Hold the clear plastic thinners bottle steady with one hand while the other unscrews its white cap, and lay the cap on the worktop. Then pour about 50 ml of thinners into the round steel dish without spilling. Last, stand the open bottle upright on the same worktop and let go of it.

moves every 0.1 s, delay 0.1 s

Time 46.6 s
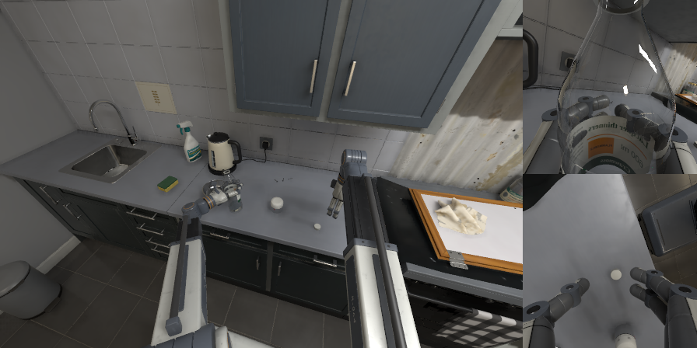C539 R574655381500600500438500421050t500466646i512533647m488533646e568598357 L471660423572500569568480429006t500514643i512492644m488492644e434652358

L501500498510500510500
L500501498507500507500
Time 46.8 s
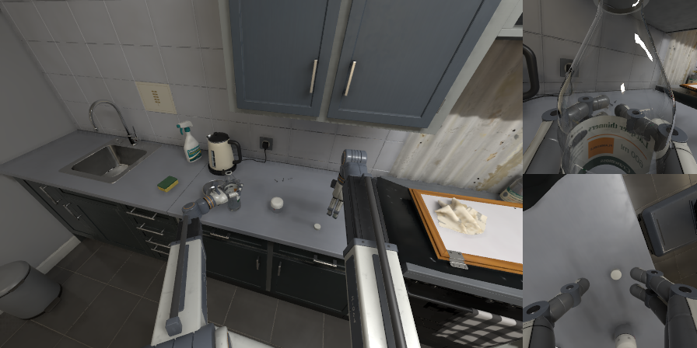C539 R574655381500600500438500421050t500466646i512533647m488533646e568598357 L471660423572500569569493428006t500514643i512492644m488492644e434651358

L500503499504500504500
L500504499
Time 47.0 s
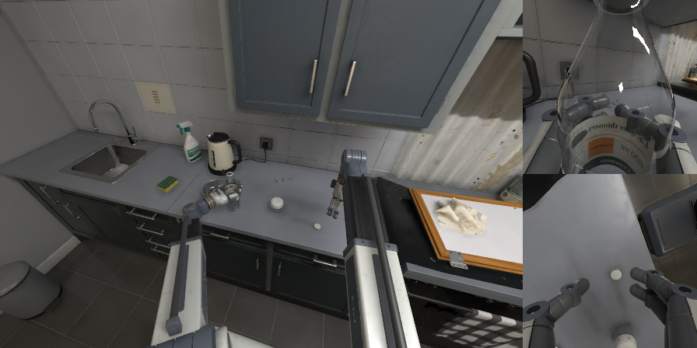C539 R574655381500600500438500421050t500466646i512533647m488533646e568598357 L471660423572500569569499428006t500514643i512492644m488492644e434652358

L500505499
L500504499
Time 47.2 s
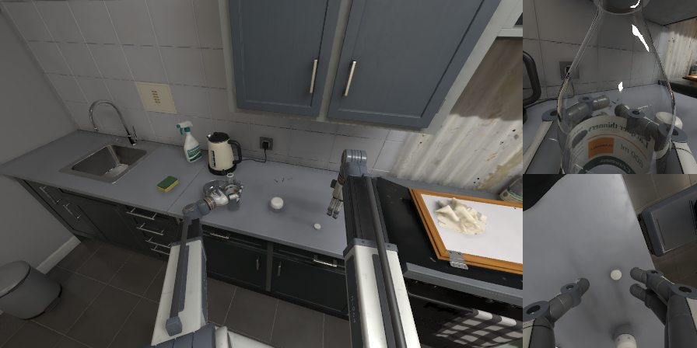C539 R574655381500600500438500421050t500466646i512533647m488533646e568598357 L471662423572500569569500428006t500514643i512492644m488492644e434653358

hold
hold
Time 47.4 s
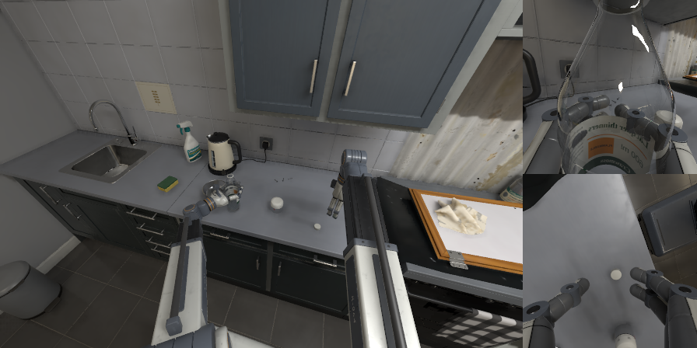C539 R574655381500600500438500421050t500466646i512533647m488533646e568598357 L471663423572500569569500428006t500514643i512492644m488492644e434654358

hold
hold
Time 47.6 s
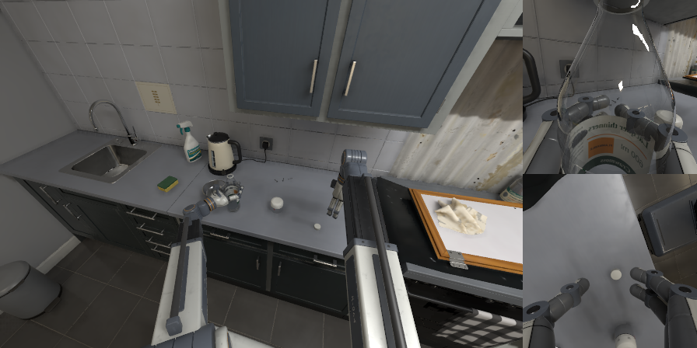C539 R574655381500600500438500421050t500466646i512533647m488533646e568598357 L471663423572500569569500428006t500514643i512492644m488492644e434654358

hold
hold
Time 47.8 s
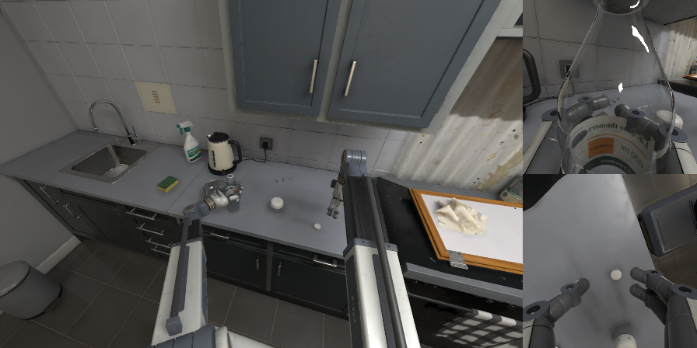C539 R574655381500600500438500421050t500466646i512533647m488533646e568598357 L471663423572500569569500428006t500514643i512492644m488492644e434654358

hold
hold
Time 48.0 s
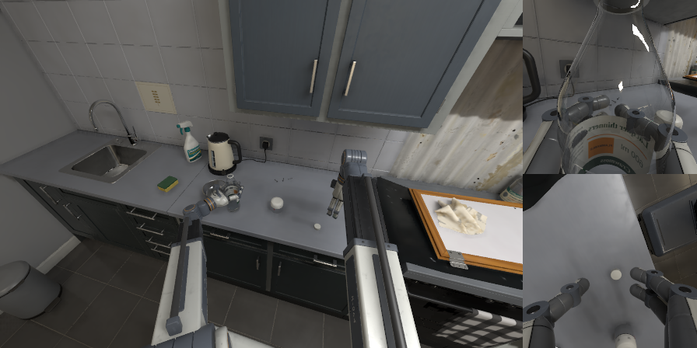C539 R574655381500600500438500421050t500466646i512533647m488533646e568598357 L471663423572500569569500428006t500514643i512492644m488492644e434654358

L500500499
L500502499
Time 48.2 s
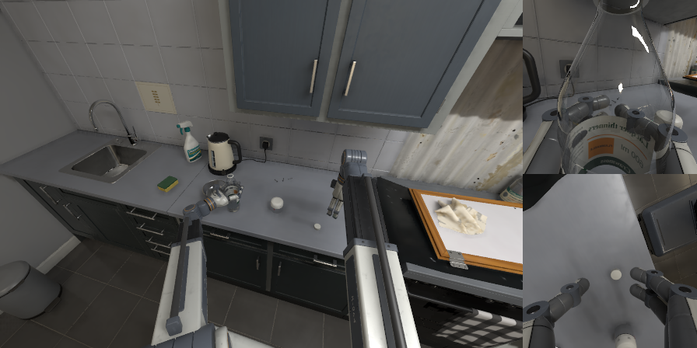C539 R574655381500600500438500421050t500466646i512533647m488533646e568598357 L471663423572500569569500428006t500514643i512492644m488492643e434654358

L500503499
L500504498
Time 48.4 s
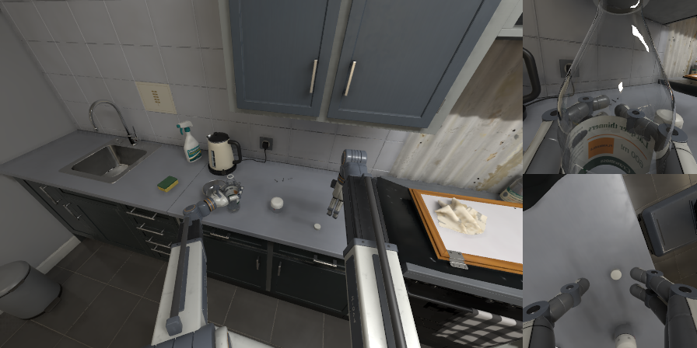C539 R574655381500600500438500421050t500466646i512533647m488533646e568598357 L471664423572500569569500428006t500514643i512492644m488492643e434654358

L500505498
L500498499
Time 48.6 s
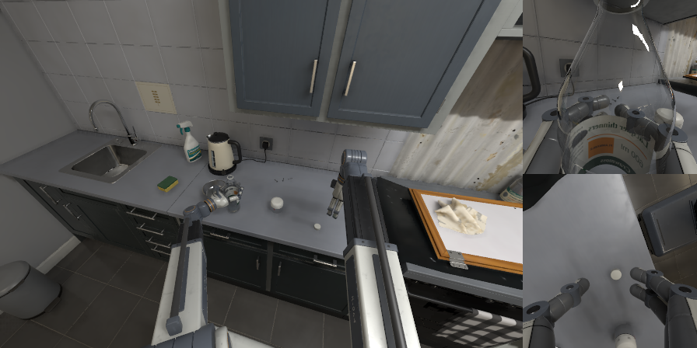C539 R574655381500600500438500421050t500466646i512533647m488533646e568598357 L471664423572500569569500428006t500514643i512492644m488492643e434655358

hold
hold
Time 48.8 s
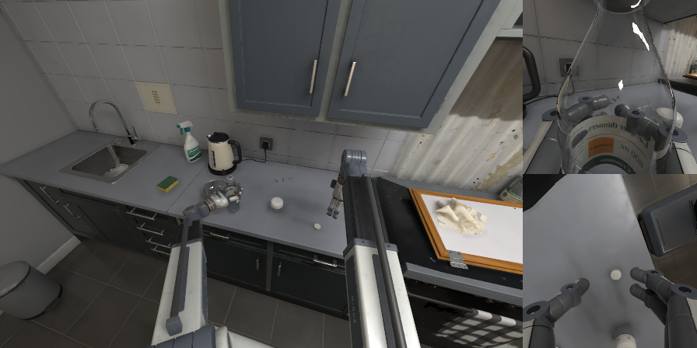C539 R574655381500600500438500421050t500466646i512533647m488533646e568598357 L471664423572500569569500428006t500514643i512492644m488492643e434655358

hold
hold
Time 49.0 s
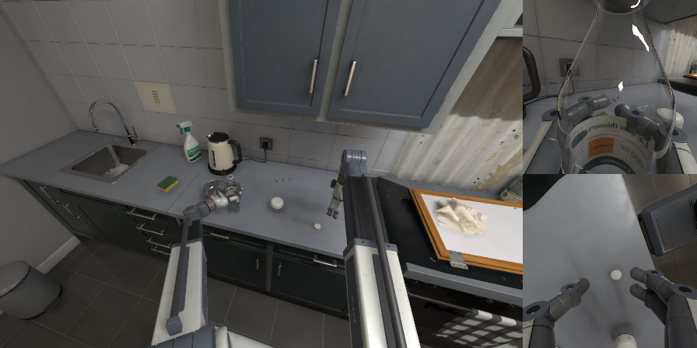C539 R574655381500600500438500421050t500466646i512533647m488533646e568598357 L471664423572500569569500428006t500514643i512492644m488492643e434655358

hold
hold
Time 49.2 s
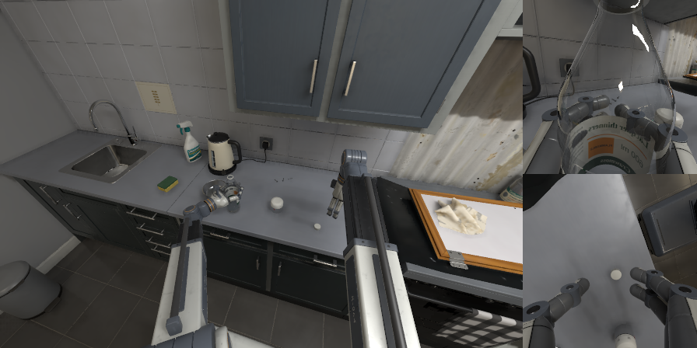C539 R574655381500600500438500421050t500466646i512533647m488533646e568598357 L471664423572500569569500428006t500514643i512492644m488492643e434655358

hold
hold
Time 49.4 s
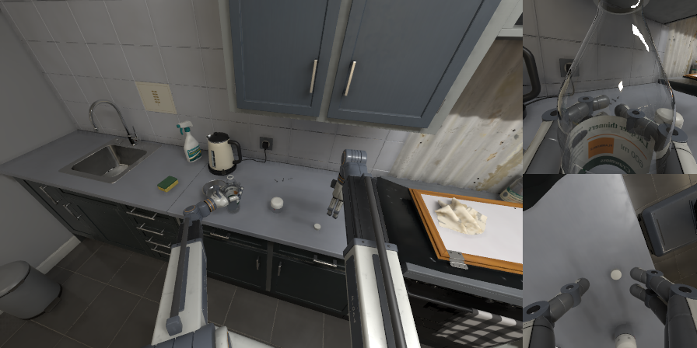C539 R574655381500600500438500421050t500466646i512533647m488533646e568598357 L471664423572500569569500428006t500514643i512492644m488492643e434655358

hold
hold
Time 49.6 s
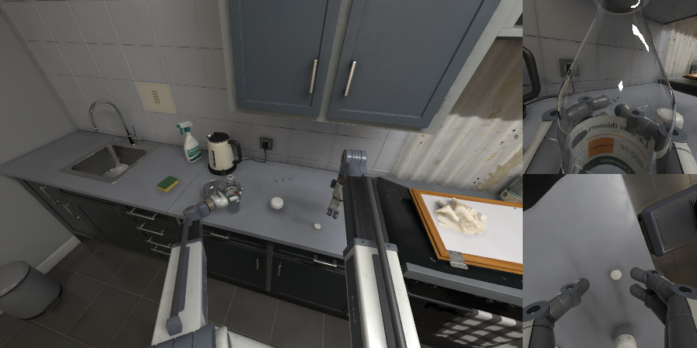C539 R574655381500600500438500421050t500466646i512533647m488533646e568598357 L471664423572500569569500428006t500514643i512492644m488492643e434655358

hold
hold
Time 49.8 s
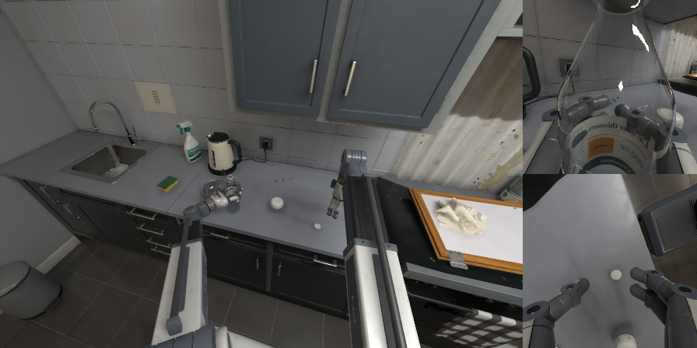C539 R574655381500600500438500421050t500466646i512533647m488533646e568598357 L471664423572500569569500428006t500514643i512492644m488492643e434655358

hold
Lt500493498i500504499
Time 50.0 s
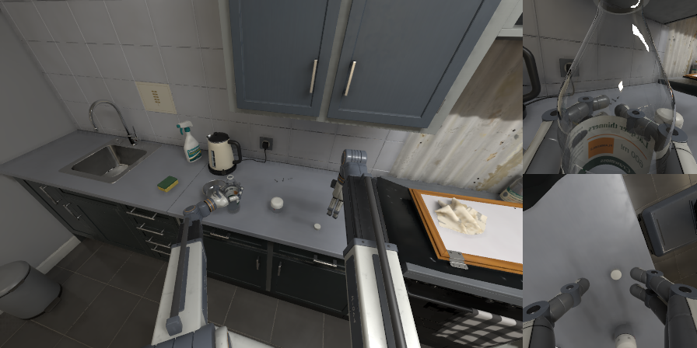C539 R574655381500600500438500421050t500466646i512533647m488533646e568598357 L471664423572500569569500428006t500514643i512492644m488492643e434655358

Lt500497499i500502500m500502500
Lt500501500i500499500m500499500
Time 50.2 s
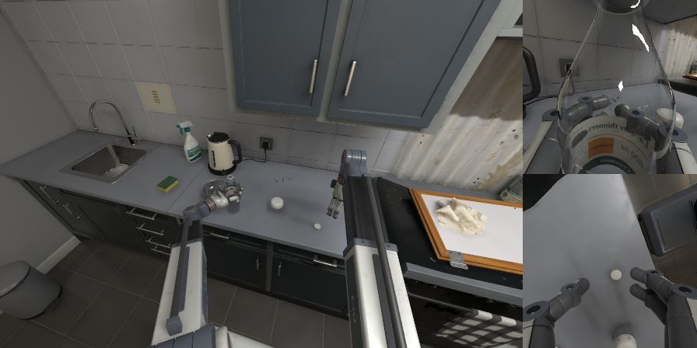C539 R574655381500600500438500421050t500466646i512533647m488533646e568598357 L471664423572500569569500428006t500515643i512492644m488492643e434655358

Lt500502500i500498500m500498500
Lt500502500i500497500m500497500
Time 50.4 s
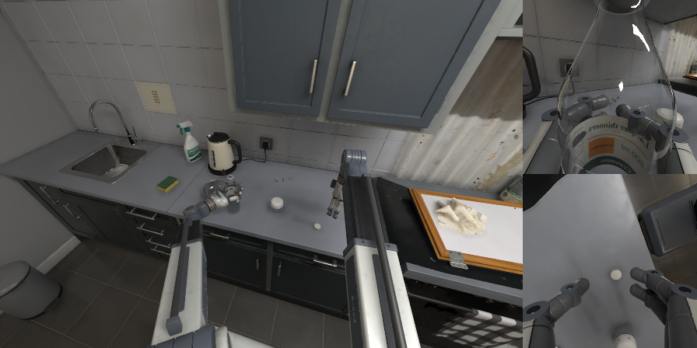C539 R574655381500600500438500421050t500466646i512533647m488533646e568598357 L471664423572500569569500428009t500517643i512490644m488491644e434655358

Lt500502500i500496500m500496500
Lt500510501i500486501m500486501
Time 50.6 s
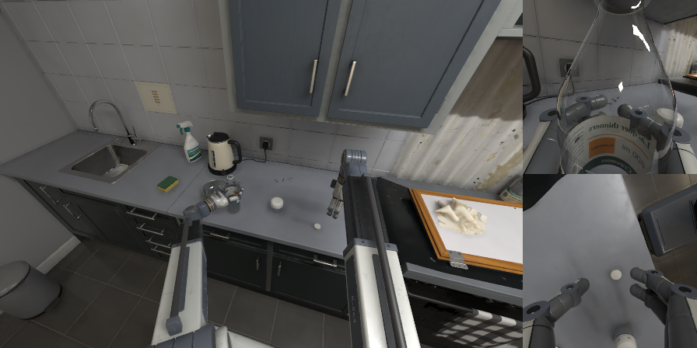C539 R574655381500600500438500421050t500466646i512533647m488533646e568598357 L471664423572500569569500428013t500519643i512489644m488489644e434655358

Lt500522501i500475501m500475502
Lt500534500i500465501m500465501
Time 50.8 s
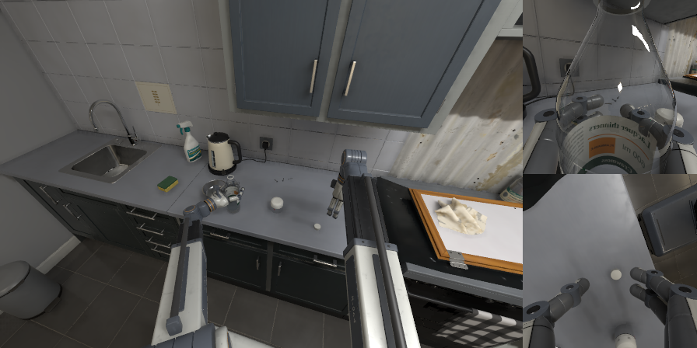C539 R574655381500600500438500421050t500466646i512533647m488533646e568598357 L471664423572500569569500428026t500524644i512481645m488481645e434655358

Lt500530500i500469501m500468501
Lt500521500i500476500m500476500
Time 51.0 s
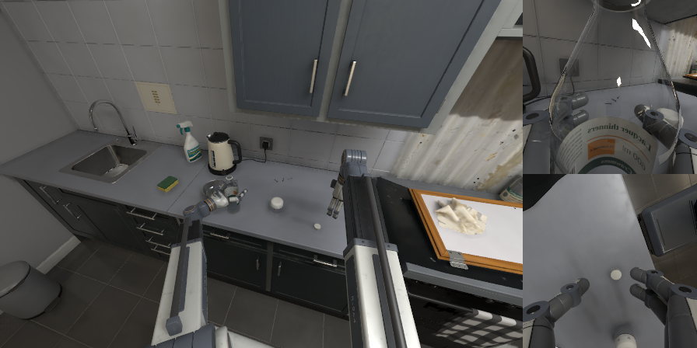C539 R574655381500600500438500421050t500466646i512533647m488533646e568598357 L471664423572500569569500428069t500546645i512460646m488460646e434655358

Lt500509500i500487500m500487500
Lt500503501
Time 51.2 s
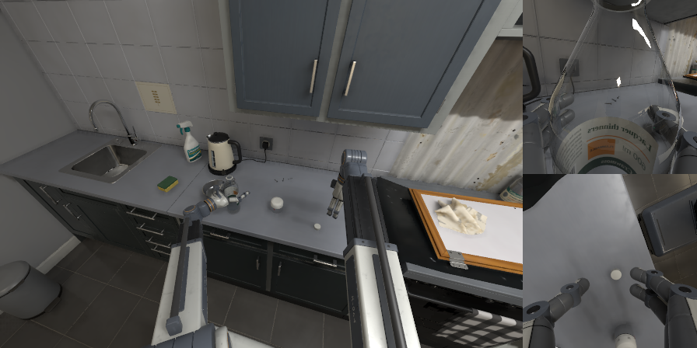C539 R574655381500600500438500421050t500466646i512533647m488533646e568598357 L471664423572500569569500428095t500558645i512446647m488446646e434655358

hold
hold
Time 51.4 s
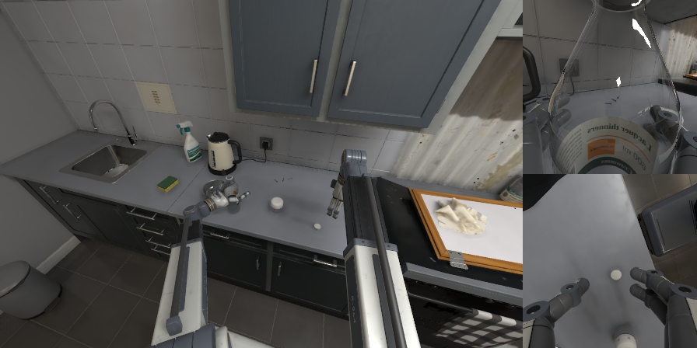C539 R574655381500600500438500421050t500466646i512533647m488533646e568598357 L471664423572500569569500428100t500559645i512442647m488443646e434655358

hold
hold
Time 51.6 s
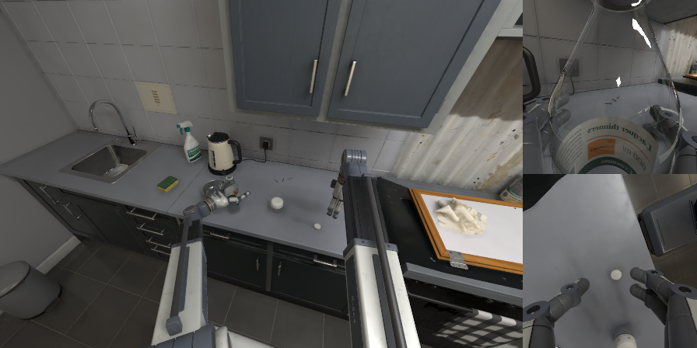C539 R574655381500600500438500421050t500466646i512533647m488533646e568598357 L471664423572500569569500428100t500559646i512442647m488442646e434655358

L498499496
L494499492
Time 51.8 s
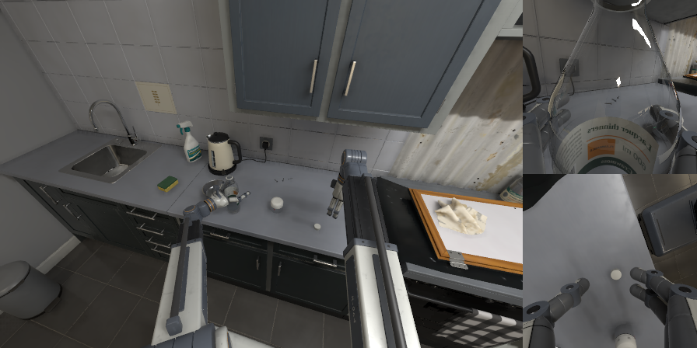C539 R574655381500600500438500421050t500466646i512533647m488533646e568598357 L471664423572500569569500428100t500559646i512442647m488442646e434655358

L485498485
L477496477
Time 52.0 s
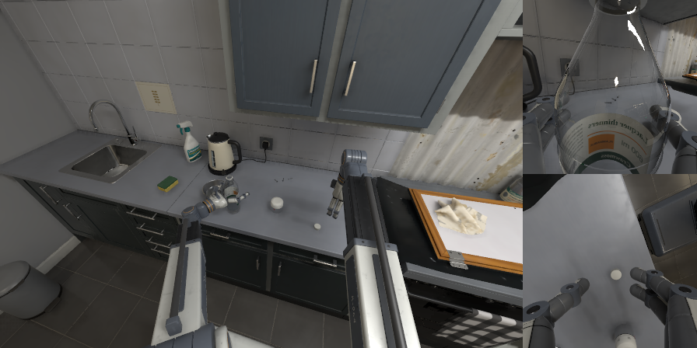C539 R574655381500600500438500421050t500466646i512533647m488533646e568598357 L469664421572500569569500428100t500559646i512442647m488442646e433655357

L470494470
L467492466
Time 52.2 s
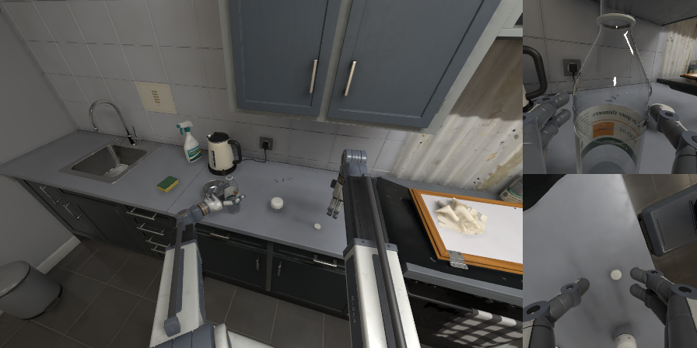C539 R574655381500600500438500421050t500466646i512533647m488533646e568598357 L463664416572500569569500428100t500559646i512442647m488442646e429655353

L465489465
L465485466
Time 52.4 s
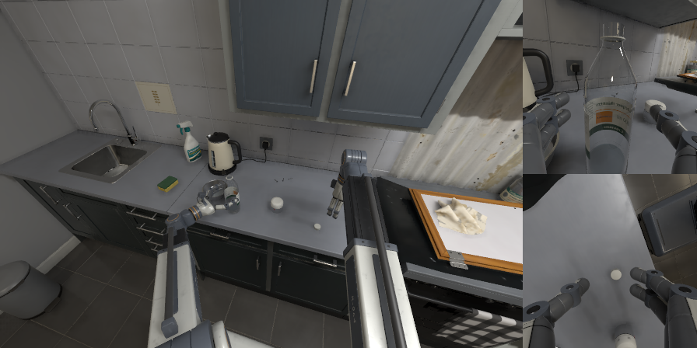C539 R574655381500600500438500421050t500466646i512533647m488533646e568598357 L456662409572500569569500428100t500559646i512442647m488442646e424653347

L468482469
L473481472
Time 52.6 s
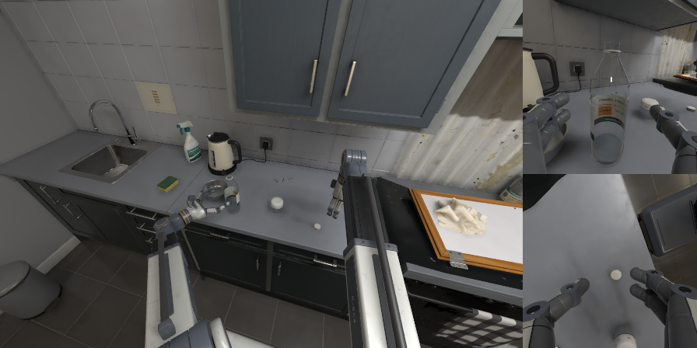C539 R574655381500600500438500421050t500466646i512533647m488533646e568598357 L449659402572500569569500428100t500559646i512442647m488442646e419651341

L480483479
L487488486
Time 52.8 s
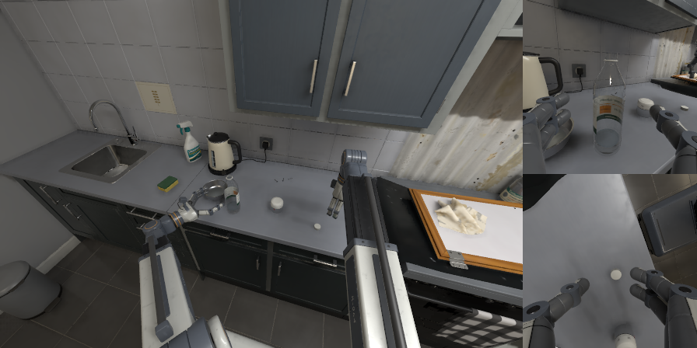C539 R574655381500600500438500421050t500466646i512533647m488533646e568598357 L444655397572500569569500428100t500559646i512442647m488442646e414648336

L493493493
hold
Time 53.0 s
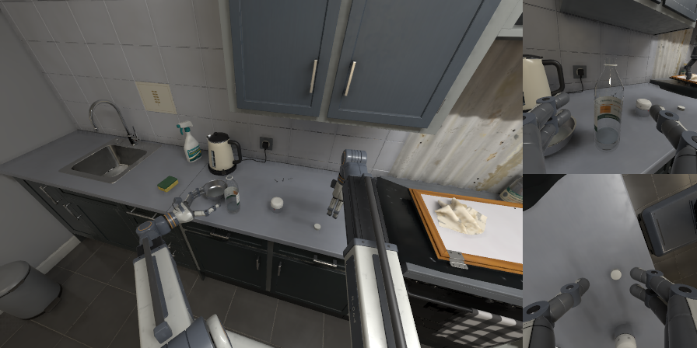C539 R574655381500600500438500421050t500466646i512533647m488533646e568598357 L441653395572500569569500428100t500559646i512442647m488442646e412646333

hold
hold
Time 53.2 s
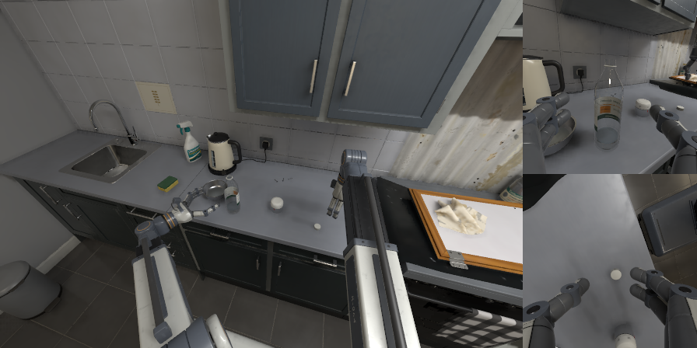C539 R574655381500600500438500421050t500466646i512533647m488533646e568598357 L441653394572500569569500428100t500559646i512442647m488442646e411645333

hold
hold
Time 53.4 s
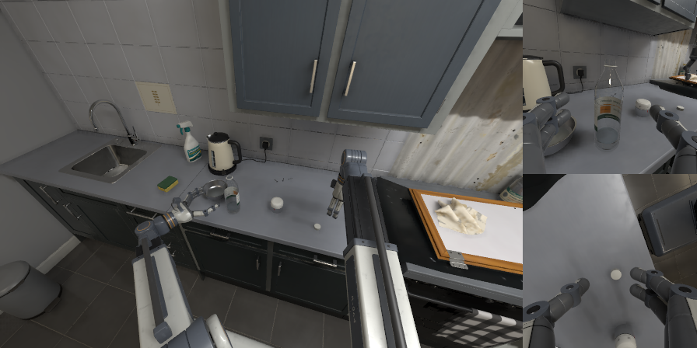C539 R574655381500600500438500421050t500466646i512533647m488533646e568598357 L441653395572500569569500428100t500559646i512442647m488442646e411645333

hold
hold
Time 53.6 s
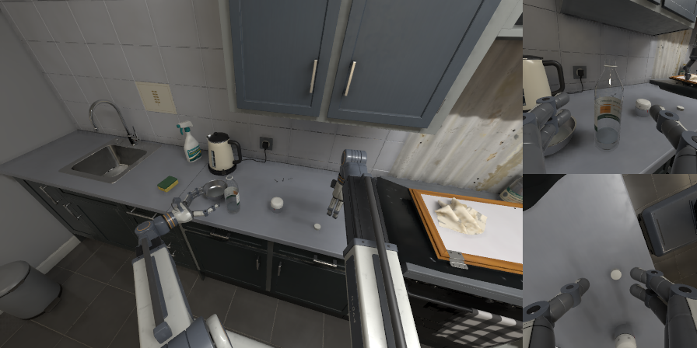C539 R574655381500600500438500421050t500466646i512533647m488533646e568598357 L441653395572500569569500428100t500559646i512442647m488442646e411645333

hold
hold
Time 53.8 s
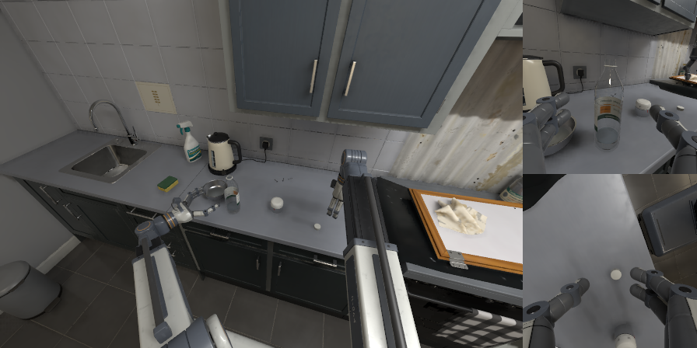C539 R574655381500600500438500421050t500466646i512533647m488533646e568598357 L441653395572500569569500428100t500559646i512442647m488442646e411645333

hold
hold
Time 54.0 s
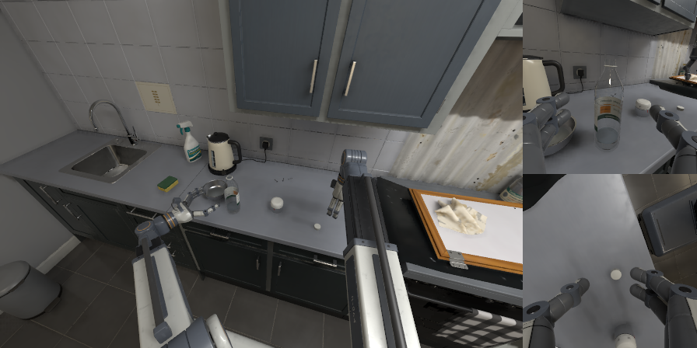C539 R574655381500600500438500421050t500466646i512533647m488533646e568598357 L441653395572500569569500428100t500559646i512442647m488442646e411645333

hold
hold
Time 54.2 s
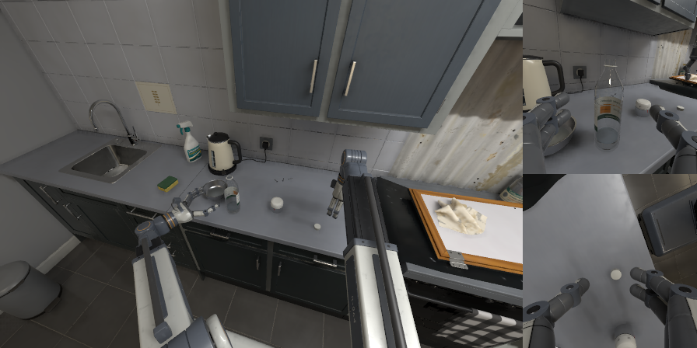C539 R574655381500600500438500421050t500466646i512533647m488533646e568598357 L441653395572500569569500428100t500559646i512442647m488442646e411645333

hold
hold
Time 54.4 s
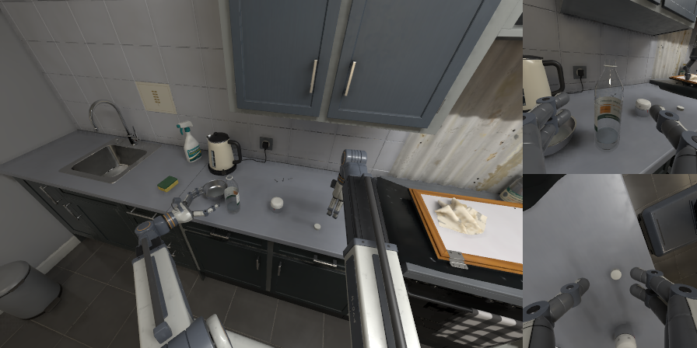C539 R574655381500600500438500421050t500466646i512533647m488533646e568598357 L441653395572500569569500428100t500559646i512442647m488442646e411645333

hold
hold
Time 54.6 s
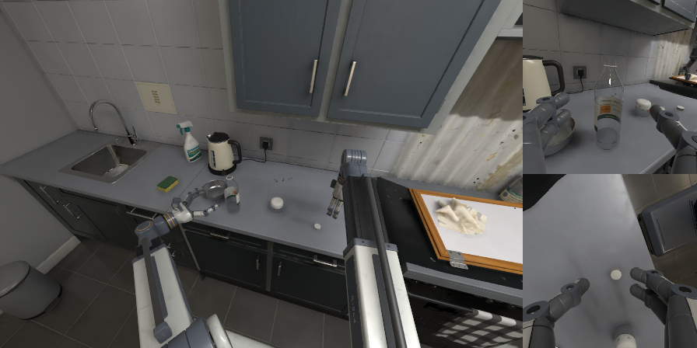C539 R574655381500600500438500421050t500466646i512533647m488533646e568598357 L441653395572500569569500428100t500559646i512442647m488442646e411645333

done
